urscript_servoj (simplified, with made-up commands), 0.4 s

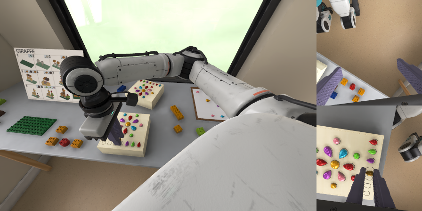R joints 87 22 -80 112 91 -100 42, 368 -44 103, 0 0 -100, -74 68 0, 18. L joints 132 61 -94 111 -58 113 -125, 344 289 299, 0 0 -100, 0 100 0, 128. Torso joints 238. Base. Head -37 46. Camera 134 -49 468, 55 -42 -72, -61 -80 0
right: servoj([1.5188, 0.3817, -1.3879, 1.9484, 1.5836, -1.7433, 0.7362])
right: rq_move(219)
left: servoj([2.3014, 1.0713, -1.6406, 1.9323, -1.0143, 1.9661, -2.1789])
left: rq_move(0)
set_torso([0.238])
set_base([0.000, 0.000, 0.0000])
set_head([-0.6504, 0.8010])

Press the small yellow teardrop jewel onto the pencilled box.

right: servoj([1.4952, 0.3868, -1.4063, 1.9540, 1.5536, -1.7249, 0.7354])
right: rq_move(255)
set_base([0.000, 0.000, 0.0004])
set_head([-0.6486, 0.8009])
